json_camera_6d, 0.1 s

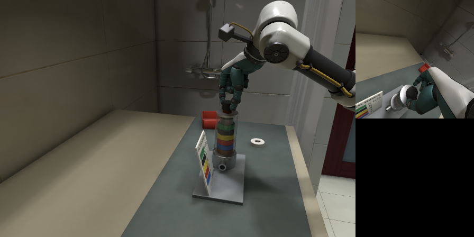R 131 -42 675, -11 94 32, -31 -34 89, 23, tips 15 20 125, 15 74 126, 6 44 74, -10 40 65, -22 39 59. Base. Camera 410, -1 -93 -37
{"arm": {"position": [0.131, -0.042, 0.675], "rotation": [-0.943, 0.004, -0.334, -0.315, -0.343, 0.885], "gripper": 0.023, "thumb": [0.015, 0.020, 0.125], "index": [0.015, 0.074, 0.126], "middle": [0.006, 0.044, 0.074], "ring": [-0.010, 0.040, 0.065], "little": [-0.022, 0.039, 0.059]}, "base": [0.000, 0.000, 0.000]}

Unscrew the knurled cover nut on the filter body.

{"arm": {"position": [0.130, -0.042, 0.674], "rotation": [-0.981, -0.159, 0.108, 0.159, -0.361, 0.919], "gripper": 0.023, "thumb": [0.015, 0.021, 0.125], "index": [0.015, 0.073, 0.126], "middle": [0.006, 0.044, 0.074], "ring": [-0.010, 0.040, 0.065], "little": [-0.021, 0.039, 0.059]}, "base": [0.000, 0.000, 0.000]}
